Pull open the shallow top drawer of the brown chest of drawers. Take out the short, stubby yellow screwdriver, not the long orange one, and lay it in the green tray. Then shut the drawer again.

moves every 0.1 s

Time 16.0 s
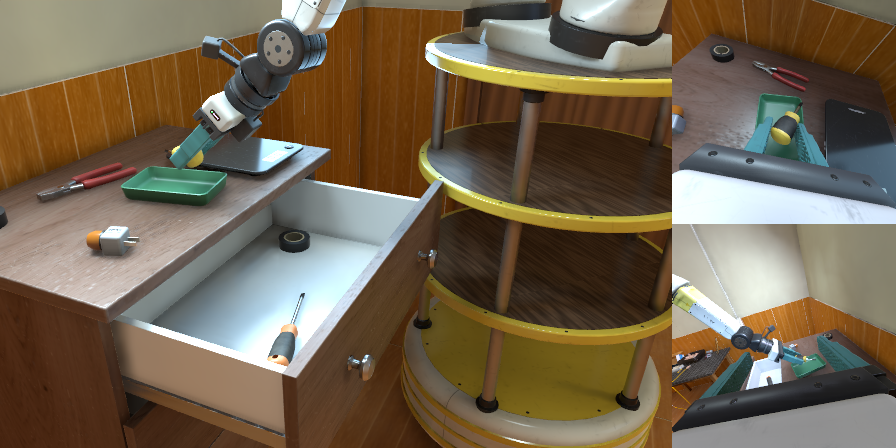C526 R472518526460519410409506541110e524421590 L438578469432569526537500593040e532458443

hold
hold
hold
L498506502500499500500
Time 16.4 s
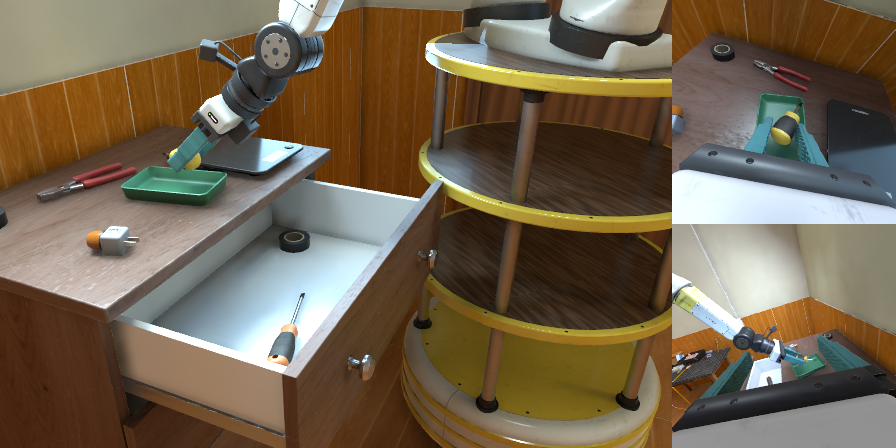C526 R472518526460519410409506541110e524421590 L437579469432569526536500593040e532458444

L495514504500498500500
L496518503500498501500
L499519501500498501500
L501516500
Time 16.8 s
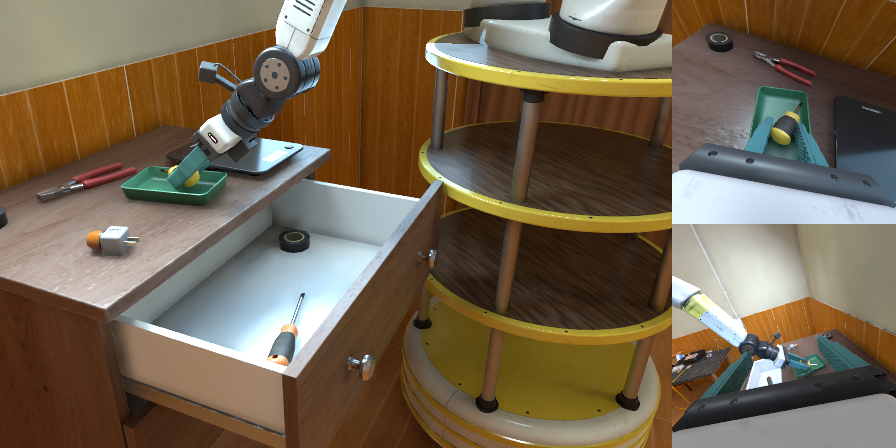C526 R472518526460519410409506541110e524421590 L436588471431569524533500594040e527464448

L501510499499500500510
L501505500
L501501501500500500500
hold
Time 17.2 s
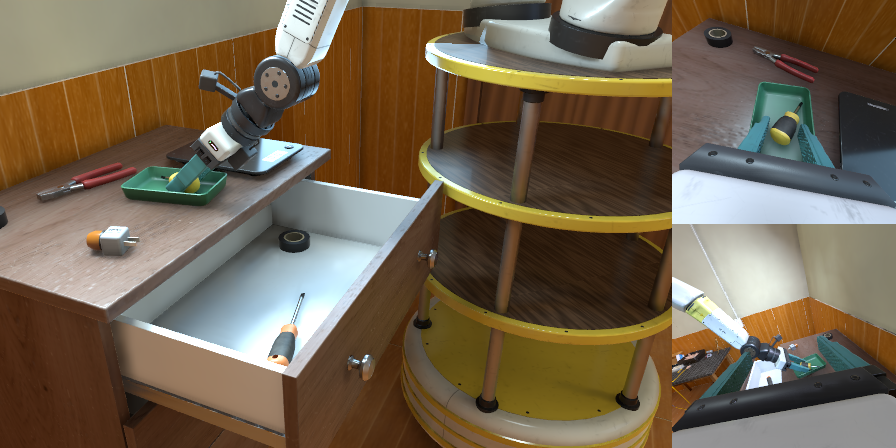C526 R472518526460519410409506541110e524421590 L436590471432569524534501594050e526466449

hold
hold
L503487499
L506476498
L512471497501500501500
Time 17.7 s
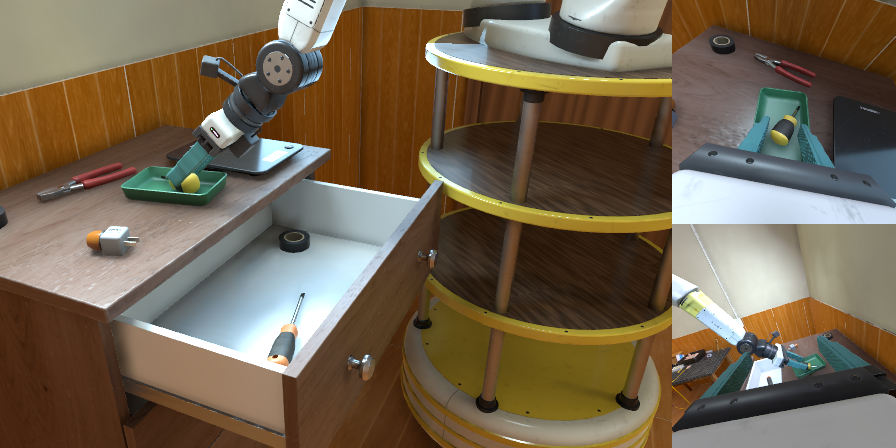C526 R472518526460519410409506541110e524421590 L437583470431569524533501594050e528461449

L521472494501501502497
L532476487501501502500
L541483481502501502500e527483475
L545491477502500503500e527489471
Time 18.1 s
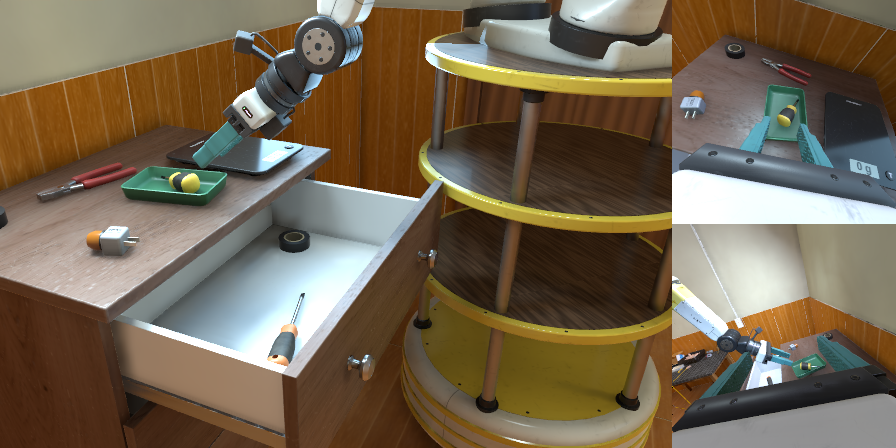C526 R472518526460519410409506541110e524421590 L452574462429566525534500594047e537450442

L545496475502500503490e526494472
L545500474502500502500
L545503473502499502495
L545505472501498501500
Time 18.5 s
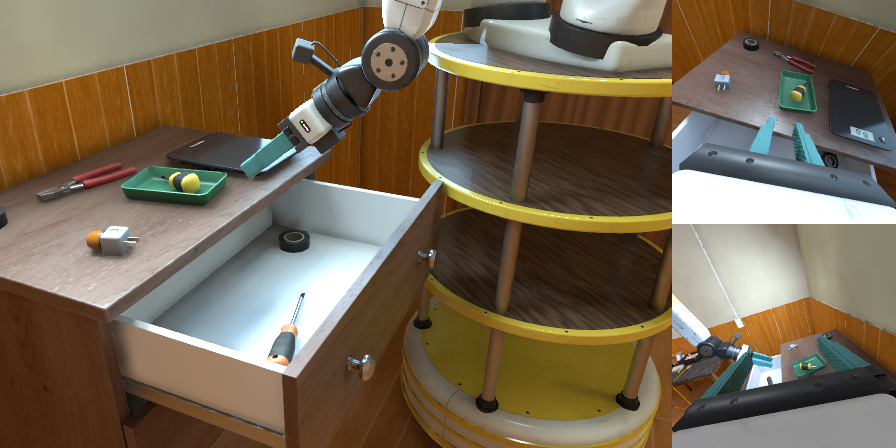C526 R472518526460519410409506541110e524421590 L471575450427563526532499595032e547448431

L545507473500498501495
L544508474500498502500
L544509474501497502495
L545511474501497501500
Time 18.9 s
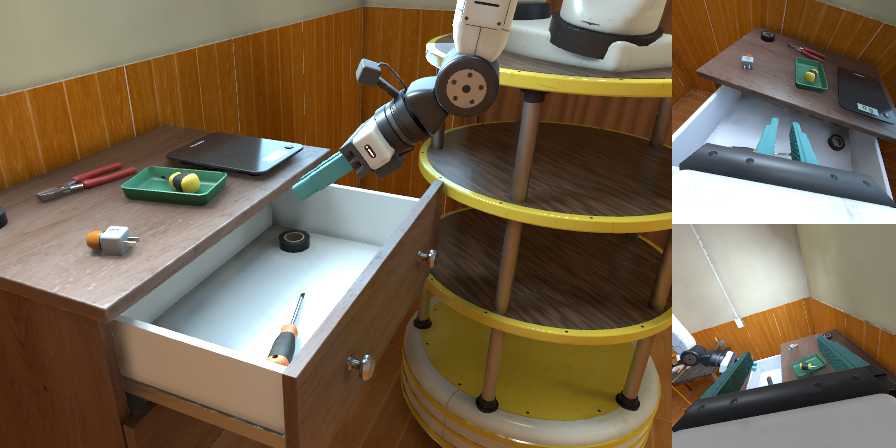C526 R472518526460519410409506541110e524421590 L490578437424561523528499596022e556450421

L545512475500497501495
L544514476500496501500
L544517477500496501500
L543520478499496501500
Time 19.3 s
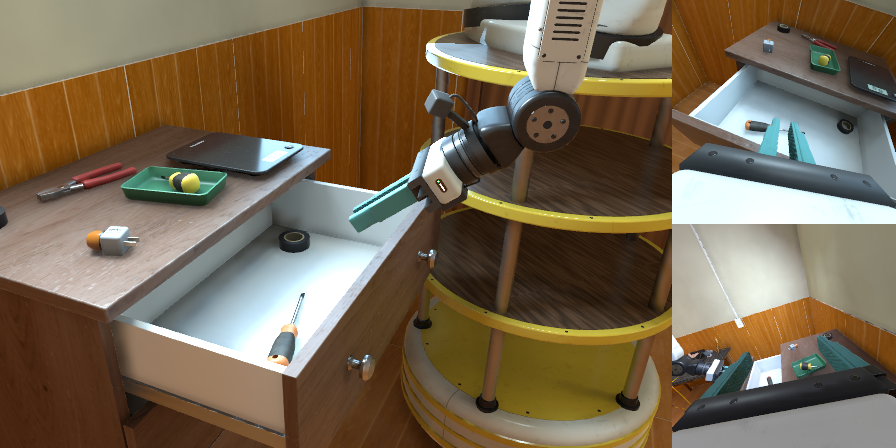C526 R472518526460519410409506541110e524421590 L509586425422560518523500597017e565455411

L541525479499496500500
L534532483500496500500
L525538487500496501500
L513539493500497501500
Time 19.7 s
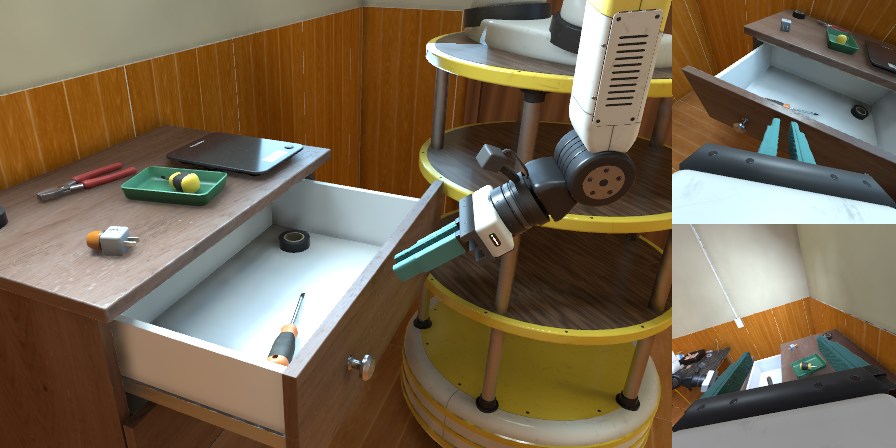C526 R472518526460519410409506541110e524421590 L522601417421560513517500599017e572470402

L502536499500498500500
L494527502500498500500
L493517503
L495508502
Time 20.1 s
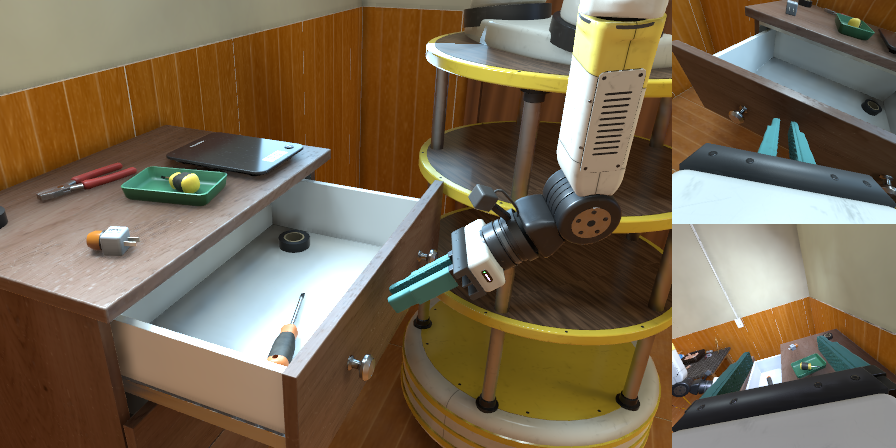C526 R472518526460519410409506541110e524421590 L519611418420559512515500599017e570483400

L499502502499500500500
hold
hold
L493499502
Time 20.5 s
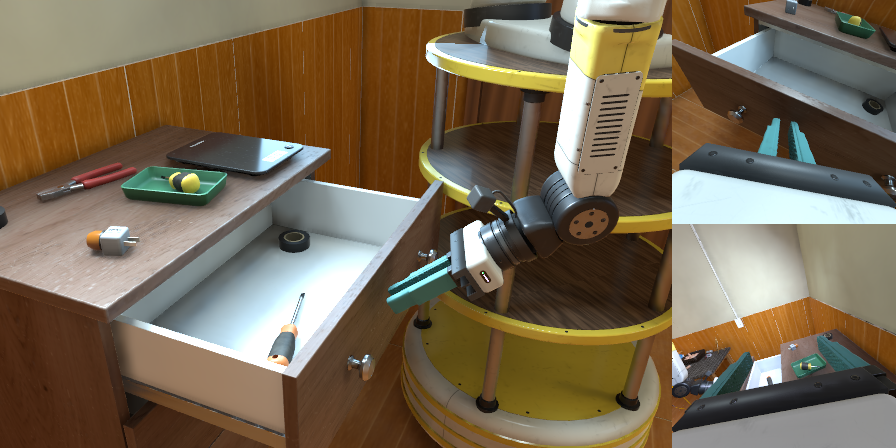C526 R472518526460519410409506541110e524421590 L519612418420559512515501599017e570484400

L486499505501500501500
L481499508
L475499510
L463499514
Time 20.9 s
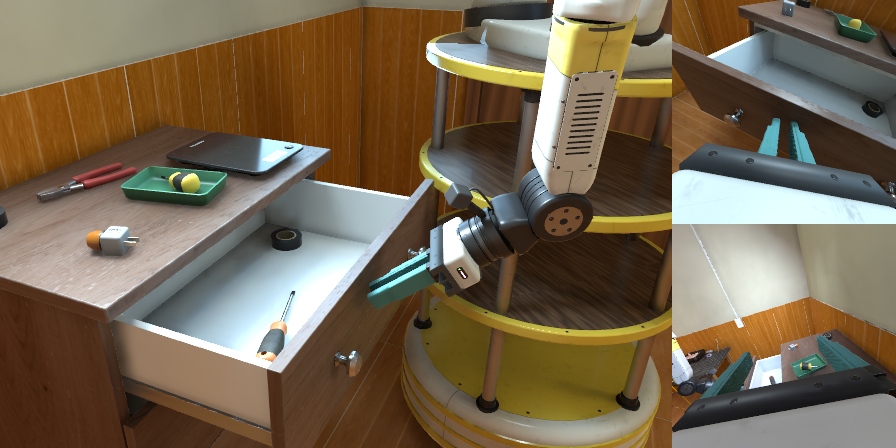C526 R472518526460519410409506541110e524421590 L511612422420559512515500599017e566484402

R500500501 L458499516
L455499517
L454499518
L454499518
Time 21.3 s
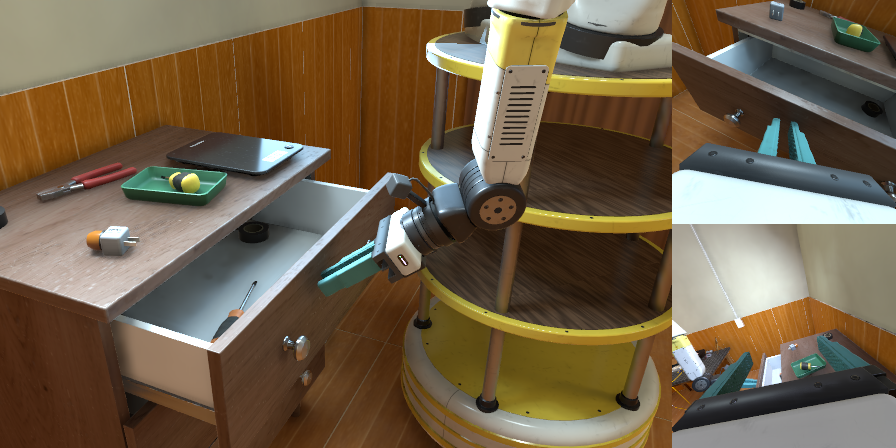C526 R472518526460519410409506541110e524421590 L493612430420559513515500599017e556484409

L454499517
L455499517
L456499517
L459499515
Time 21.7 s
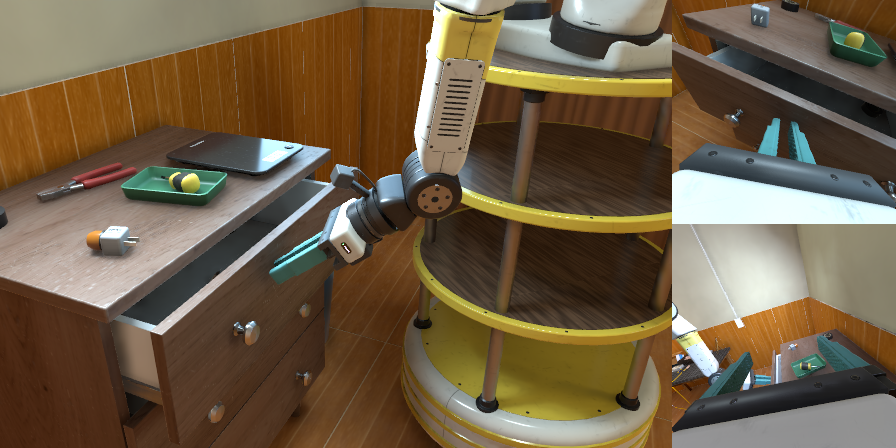C526 R472518526460519410409506541110e524421590 L475612438420559513516500599017e545485416

L463499514
L469499511
L474499509
L479499507
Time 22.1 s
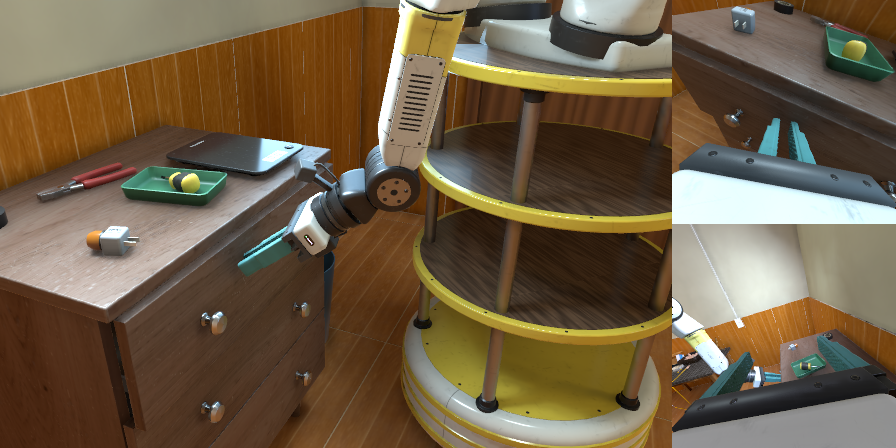C526 R472518526460519410409506541110e524421590 L464612443420559513516500599017e539486422

L482499506
L484499505
L487499505
L491499503
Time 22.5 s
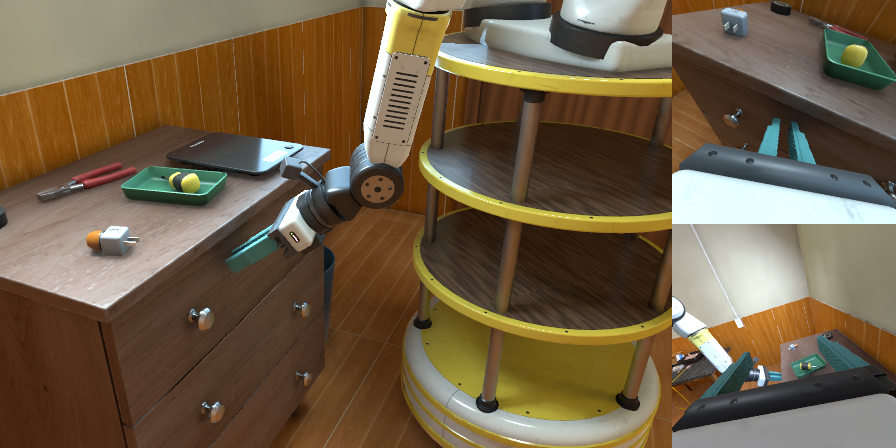C526 R472518526460519410409506541110e524421590 L459612445420559513516500599017e537487425

hold
hold
L502494500
L511488499500500501509
L524482497e512482490
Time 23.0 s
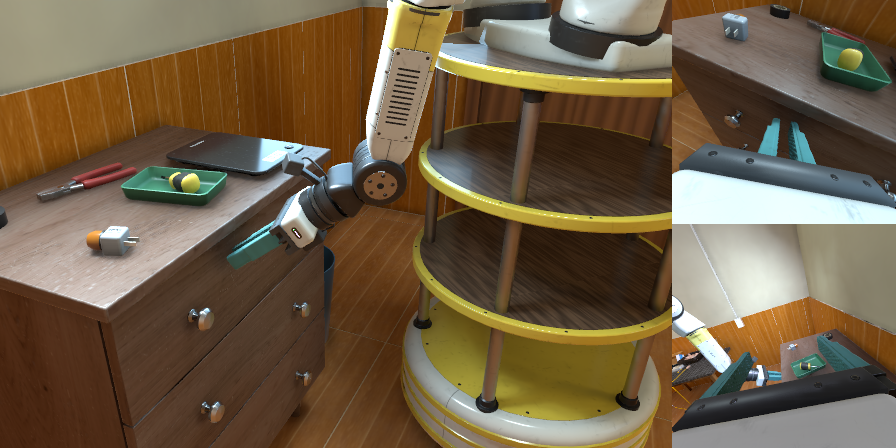C526 R471518526460519410409506541110e524421590 L461609445420559513516500599017e537485424

L532475496500499500537e517475489
L532469496
L529467497500500500540
L526469498500501500533
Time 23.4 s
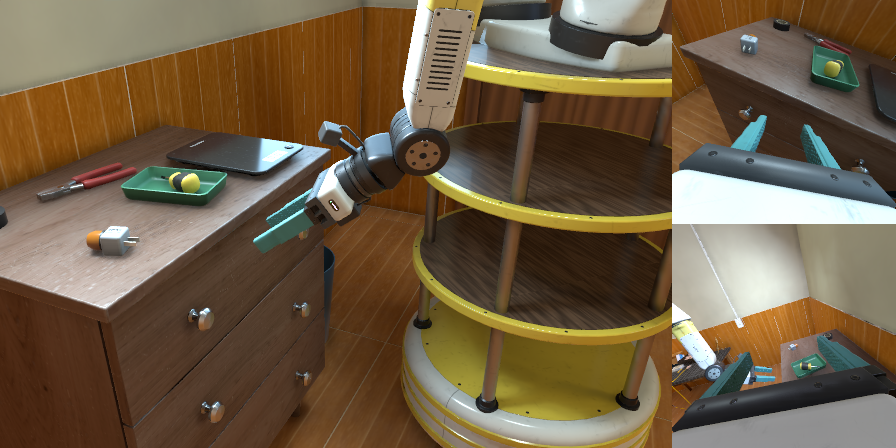C526 R472518526460519410409506541110e524421590 L474597442420559512515500599068e545471420

L523474499500501500540
L517479499500500500528
L512485499
L507492500
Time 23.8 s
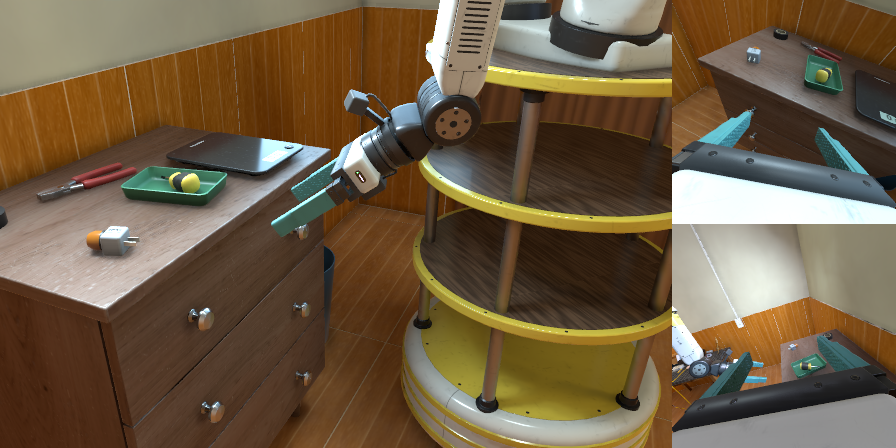C526 R472518526460519410409506541110e524421590 L481588442420559512515500599110e550461419

hold
hold
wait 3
L500500501
hold
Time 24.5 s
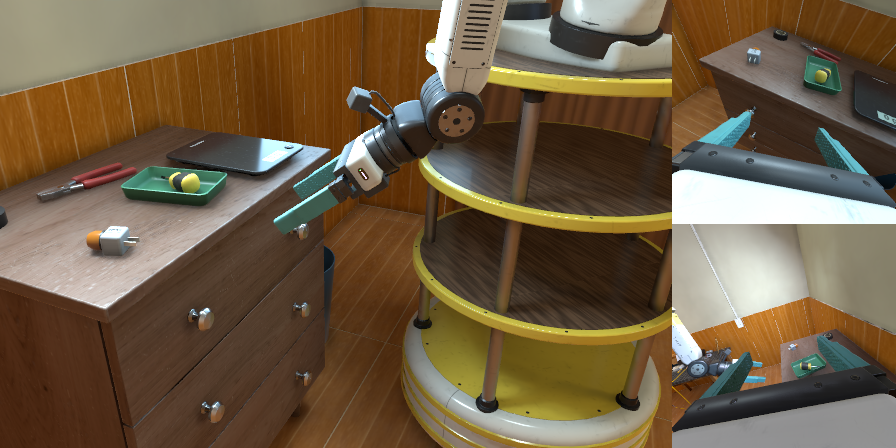C526 R472518526460519410409506541110e524421590 L482587442420559512515500599110e550461419

hold
hold
hold
hold
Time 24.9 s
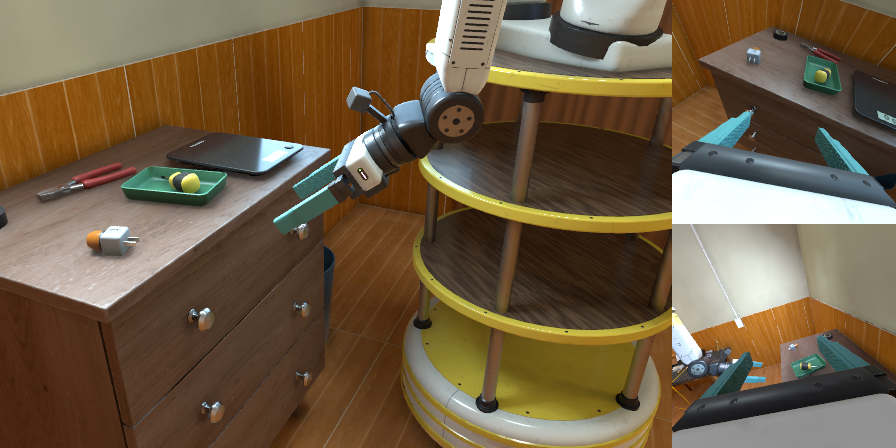C526 R472518526460519410409506541110e524421590 L482587442420559512515500599110e550461419

hold
hold
hold
hold
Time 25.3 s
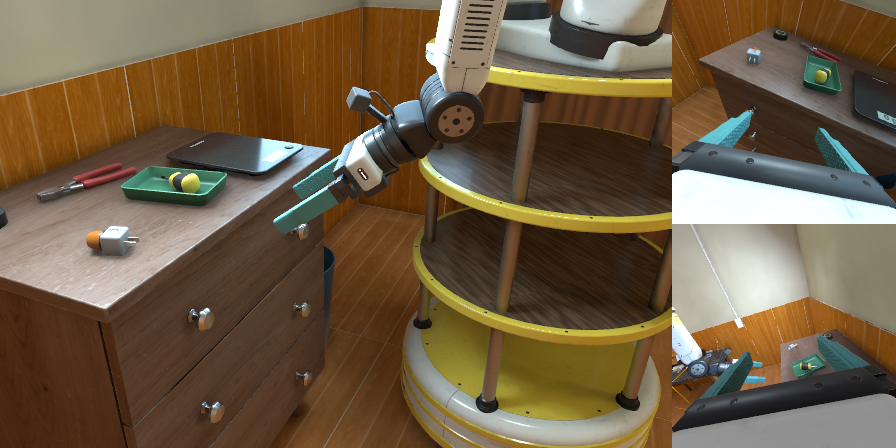C526 R472518526460519410409506541110e524421590 L482587442420559512515500599110e550461419

done
